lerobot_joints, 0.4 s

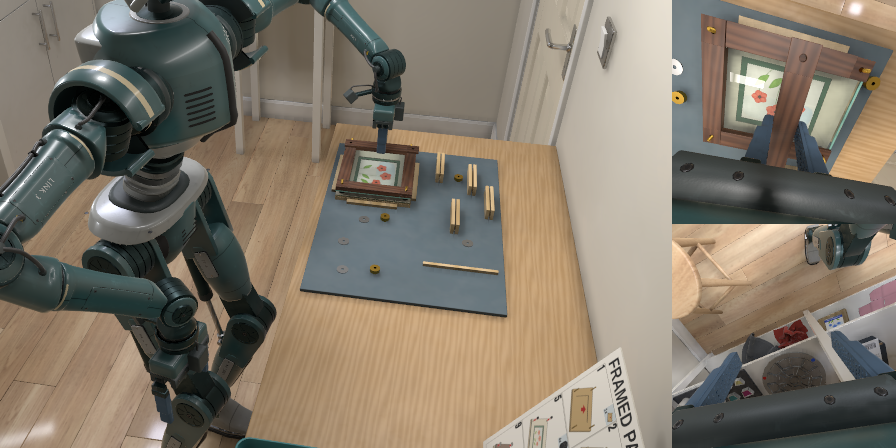R joints 71 87 -123 129 -130 54 -123, 222 -352 16, 0 -1 -100, 1 100 -1, 110. L joints 85 87 -109 114 -100 68 -139, 337 418 102, 1 -1 -100, -21 98 -1, 27. Torso joints 458. Base. Camera 702 -1020 1003, -25 75 -61, 94 34 4
{"right_j1.pos": 71.3, "right_j2.pos": 86.6, "right_j3.pos": -122.7, "right_j4.pos": 129.3, "right_j5.pos": -129.6, "right_j6.pos": 54.0, "right_j7.pos": -123.0, "right_grip.pos": 100, "left_j1.pos": 85.2, "left_j2.pos": 87.1, "left_j3.pos": -109.1, "left_j4.pos": 114.1, "left_j5.pos": -100.1, "left_j6.pos": 67.9, "left_j7.pos": -139.1, "left_grip.pos": 24, "t1.pos": 458.4, "forward.pos": 0.0, "left.pos": 0.0, "turn_left.pos": 0.0}

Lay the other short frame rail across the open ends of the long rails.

{"right_j1.pos": 71.3, "right_j2.pos": 86.6, "right_j3.pos": -122.7, "right_j4.pos": 129.3, "right_j5.pos": -129.6, "right_j6.pos": 54.0, "right_j7.pos": -123.0, "right_grip.pos": 100, "left_j1.pos": 83.0, "left_j2.pos": 94.7, "left_j3.pos": -107.8, "left_j4.pos": 105.7, "left_j5.pos": -96.2, "left_j6.pos": 65.3, "left_j7.pos": -156.3, "left_grip.pos": 1, "t1.pos": 458.4, "forward.pos": -0.1, "left.pos": 0.1, "turn_left.pos": 0.0}
